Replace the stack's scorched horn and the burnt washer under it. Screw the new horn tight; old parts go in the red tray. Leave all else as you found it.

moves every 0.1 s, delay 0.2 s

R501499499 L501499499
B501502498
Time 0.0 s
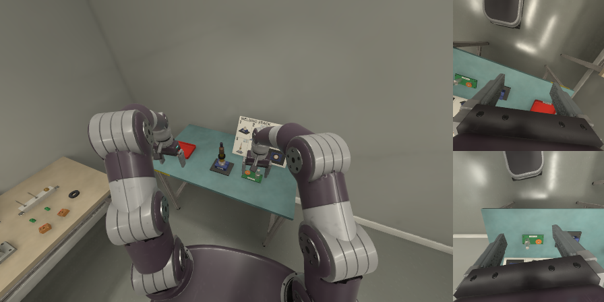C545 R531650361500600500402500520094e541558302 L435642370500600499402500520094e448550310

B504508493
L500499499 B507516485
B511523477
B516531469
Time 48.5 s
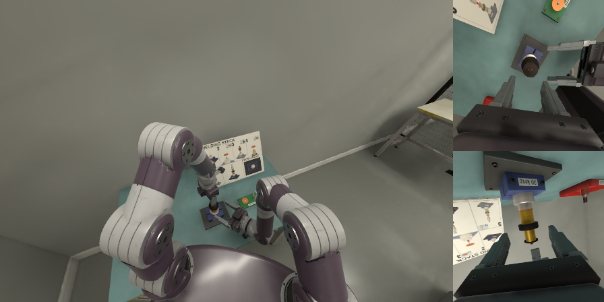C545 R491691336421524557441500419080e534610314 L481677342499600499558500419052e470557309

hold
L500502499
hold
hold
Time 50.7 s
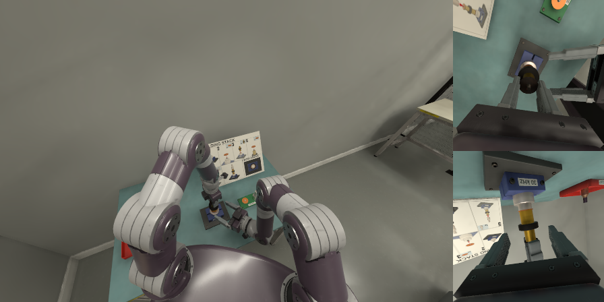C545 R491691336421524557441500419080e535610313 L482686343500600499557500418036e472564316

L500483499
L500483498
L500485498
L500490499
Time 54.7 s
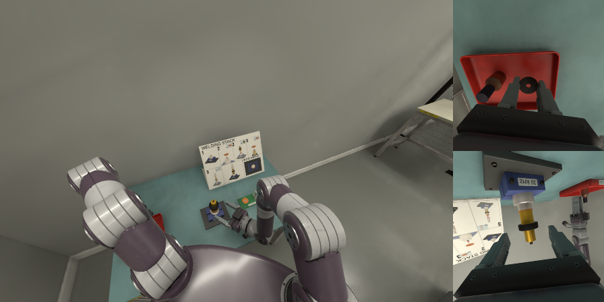C545 R491691337421524557441500419080e535610314 L397715324500600500598500520036e409588313

L500517499
L500519500
L500516499
L501511499501499501512
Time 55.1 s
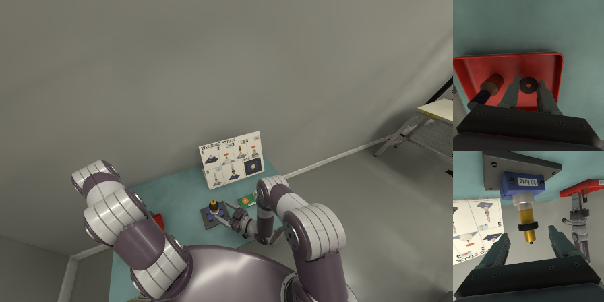C545 R491691337421524557441500419080e535610314 L397722324500600499598500520036e408594314

L500505499
L501501499500500500500
hold
hold
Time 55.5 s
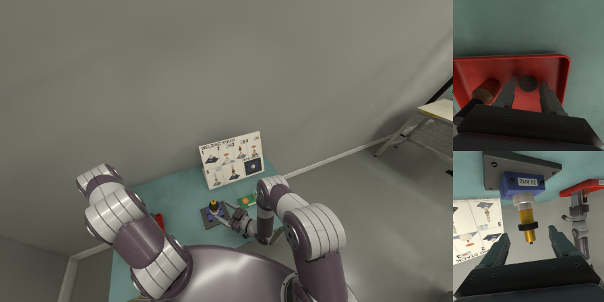C545 R491691337421524557441500419080e535610314 L397725324500600500598500521048e407598315

hold
L500492499
L501482499
L501467499
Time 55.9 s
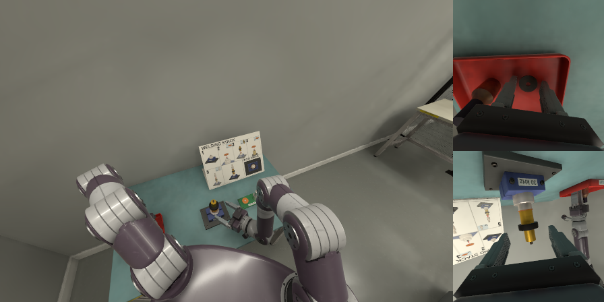C545 R491691336421524557441500419080e535610314 L397724324500600500598500520048e407597314

L501455499
L501447498
L502444498
L502442499
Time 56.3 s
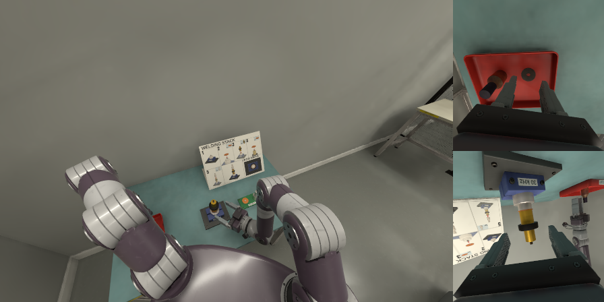C545 R491691337421524557441500419080e535610314 L397704324499600500598501521048e412581310

L505443500500501499504
L518450503500506499500
L532460507499511499500
L544476511499515499500
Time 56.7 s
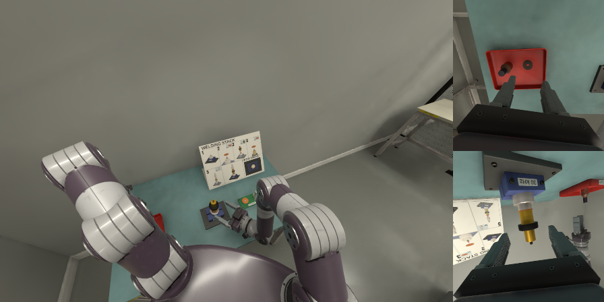C545 R491691337421524557441500419080e535610314 L400684325499600501598501517052e423563303

L550490514499517499500
L551498514500519499500
L549500513500519499500
L548500512500520499500
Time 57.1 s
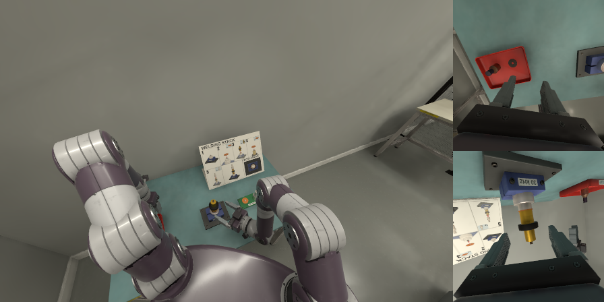C545 R491691337421524557441500419080e535610314 L418678330499600500600501494052e435557304

L547499512500520499500
L547499512500520499500
L546499512500519498500
L546499512500519498500
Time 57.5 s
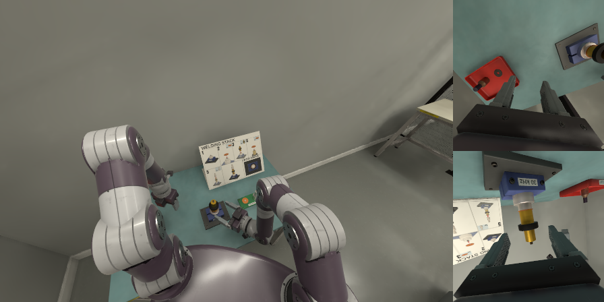C545 R491691337421524557441500419080e535610314 L439678336498600499593501463052e446557307

L547499512500519499500
L548499512501520499500
L549498513501519498500
L552498514500519498500
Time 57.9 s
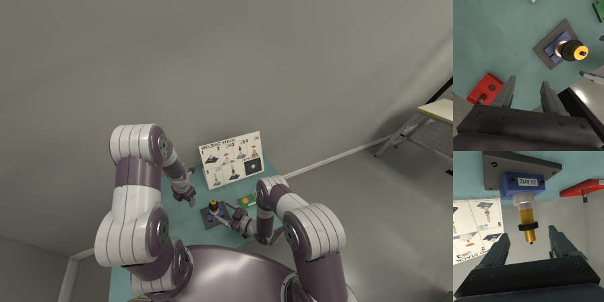C545 R491691337421524557441500419080e535610314 L456678341498600500582501442052e457557310

L553499514500519499500
L556499515500519499500
L557499515500518499500
L557499515500517498500
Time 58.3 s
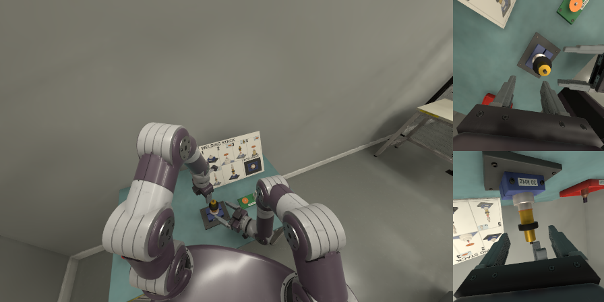C545 R491691337421524557441500419080e535610314 L477677347498600500563501423052e469559312

L558499516500515498500
L557498516500514498500
L558499516500513499500
L557500515500512499500
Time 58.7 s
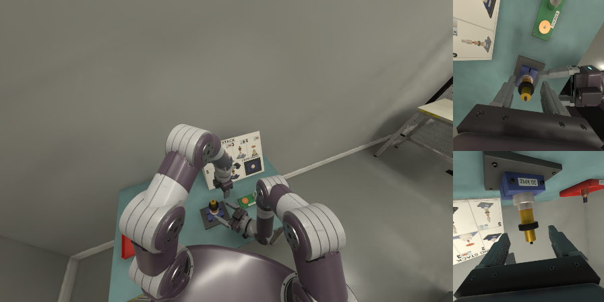C545 R491691336421524557441500419080e534610313 L500677353499600500545500411052e481564315

L555504515500510499500
L543520512501508499500
L530538508501505499500
L514550503
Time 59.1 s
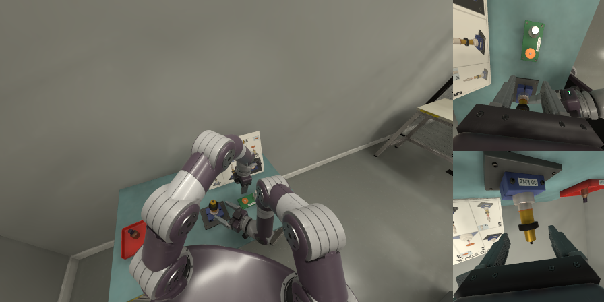C545 R491691336421524557441500419080e534610314 L522681359499600499531500405052e493573319

L505554501
L500548500
L500537500501501499500
L500524500
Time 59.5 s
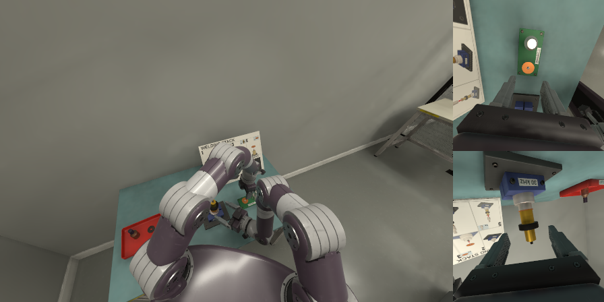C545 R491691336421524557441500419080e534610313 L525701360499600499530500404052e499589325

L500514499
L499507499
L499504499
hold
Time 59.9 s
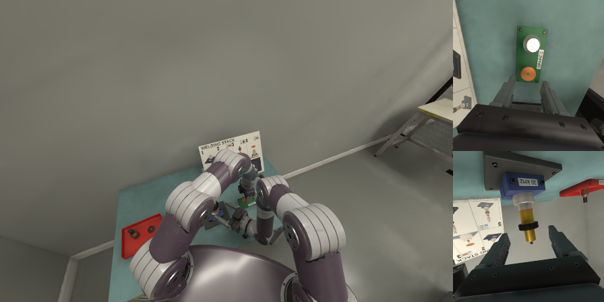C545 R491691336421524557441500419080e534610313 L525709360499600500529500404052e500595327

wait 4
L499499499
hold
hold
hold
L501504500
L502510501
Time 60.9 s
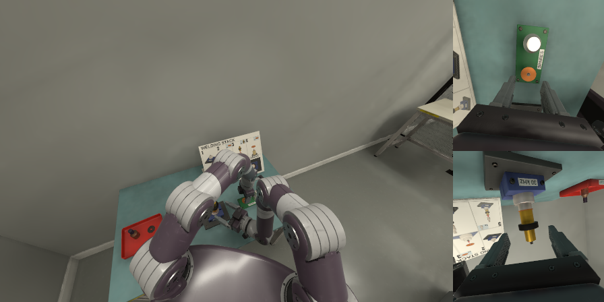C545 R491691336421524557441500419080e534610313 L525709360500600500529500404052e500595327

L502517501
L502521500
L501520500
L500514500
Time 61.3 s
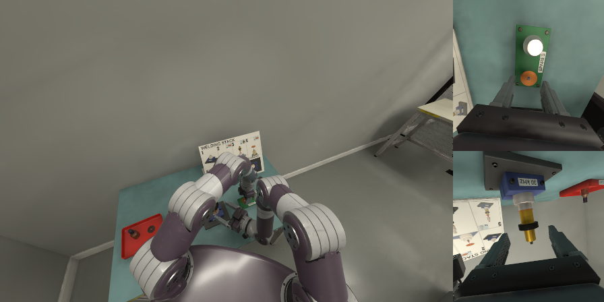C545 R491691336421524557441500419080e534610313 L526716361499600500529500404052e501601328

hold
L500501499
hold
L500499499500500500460
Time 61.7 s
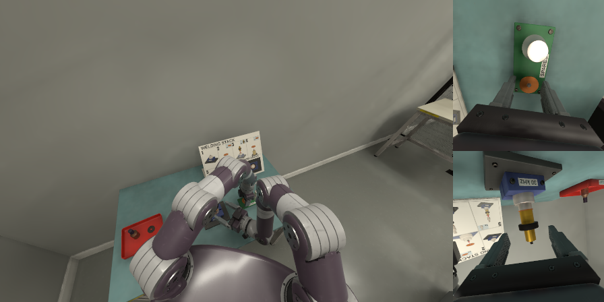C545 R491691336421524557441500419080e534610313 L526720361500600500529500404052e502604329

L500499499500500500460
L500499499500500500463
hold
hold
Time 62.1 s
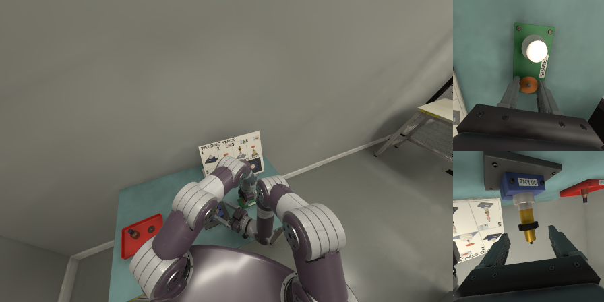C545 R491691336421524557441500419080e534610313 L526720361499600500529500404037e502604329

L499496500
L499492500
L500487499
L500483499
L499482498
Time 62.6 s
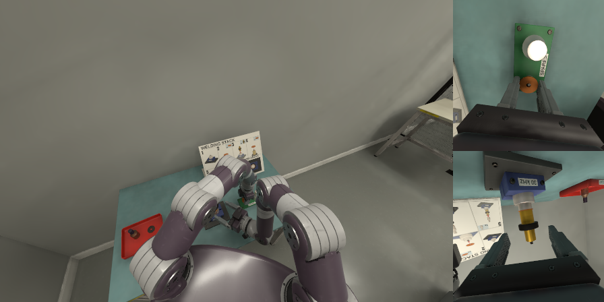C545 R491691336421524557441500419080e534610313 L526717361500600500529500404037e501602328

L499484499
L500490499
L500495499
hold
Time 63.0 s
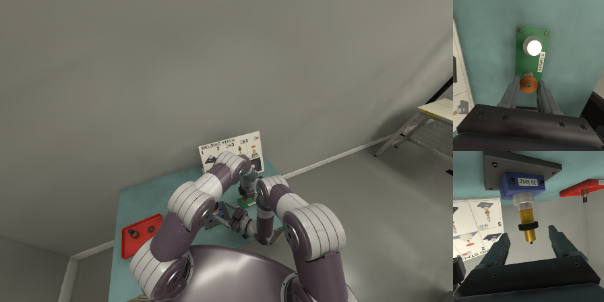C545 R491691336421524557442500419080e534610313 L526711361500600500529500404037e501597327

hold
hold
L496493498500501500500
L492485496500503500500
L485473493500505500500
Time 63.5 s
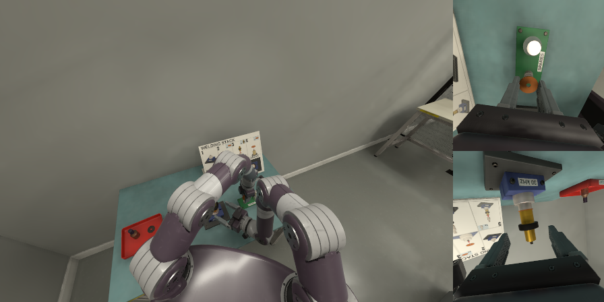C545 R491691336421524557441500419080e534610313 L526711360499600500529500404037e500596327

L478464490500507500500
L474456488500509500500
L471453487499509501500
L467454486499509501500
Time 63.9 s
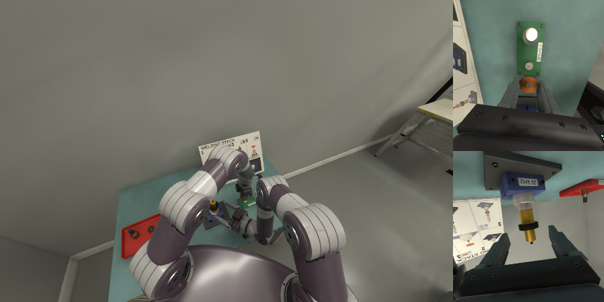C545 R491691336421524557442500419080e534610313 L518697357501600501519501402037e494581323

L463459484499508501500
L458468481499506501500
L453476479499504501500
L450487478499503501500
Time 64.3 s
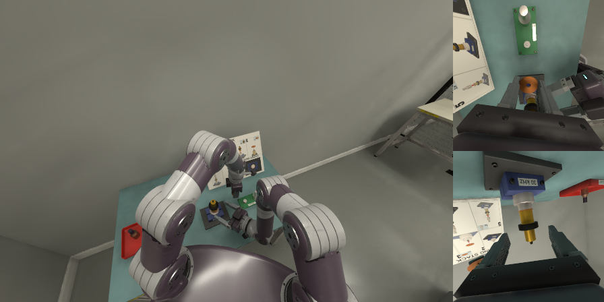C545 R491691336421524557442500419080e534610313 L506681353501600501509501400037e482565315

L451495479
L462505484
L476512489500501501500
L488513494500502501500
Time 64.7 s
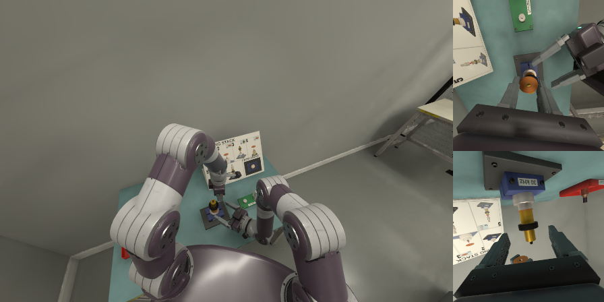C545 R491691337421524557442500419080e535610314 L486676345501600500505500400037e472559311

L495509498500502501500
L499505499
hold
hold
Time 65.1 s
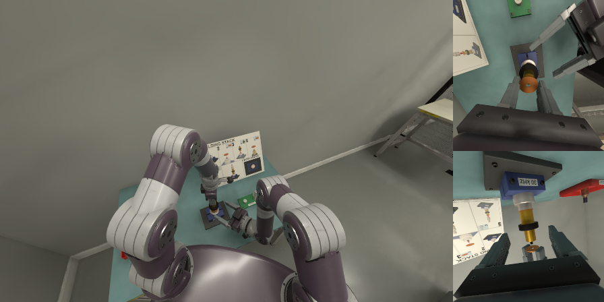C545 R491691336421524557441500419080e535610313 L481681343500600499503499400037e471561313

L500500499
hold
hold
hold
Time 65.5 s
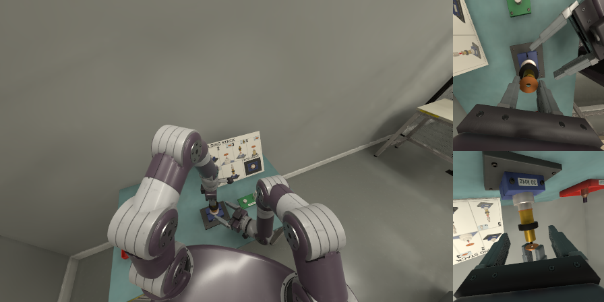C545 R491691336421524557441500419080e535610314 L481682343500600500503500400037e471561313

L501501498
L502503498
L501506498
L500507499
L500507500
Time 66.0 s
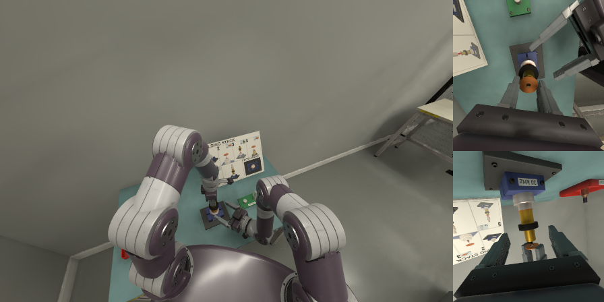C545 R491691336421524557441500419080e535610314 L482683343500600500503500400037e472562314

L500506500
L500504498
L500502498
hold
